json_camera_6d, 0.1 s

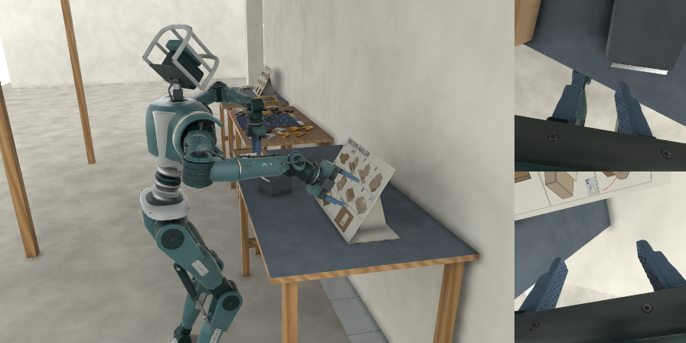R 287 63 1337, 86 40 32, 48 -85 -22, 80. L -3 -90 1900, 2 94 35, 44 31 -85, 36. Base. Camera 1567, -2 -94 -34
{"right": {"position": [0.287, 0.063, 1.337], "rotation": [-0.181, -0.339, 0.923, 0.476, -0.852, -0.219], "gripper": 0.080}, "left": {"position": [-0.003, -0.090, 1.900], "rotation": [0.900, -0.172, 0.401, 0.436, 0.309, -0.846], "gripper": 0.036}, "base": [0.000, 0.000, 0.000]}

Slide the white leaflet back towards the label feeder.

{"right": {"position": [0.283, 0.061, 1.336], "rotation": [-0.183, -0.340, 0.922, 0.478, -0.851, -0.218], "gripper": 0.080}, "left": {"position": [-0.003, -0.090, 1.900], "rotation": [0.900, -0.173, 0.400, 0.435, 0.309, -0.846], "gripper": 0.036}, "base": [0.000, 0.000, 0.000]}
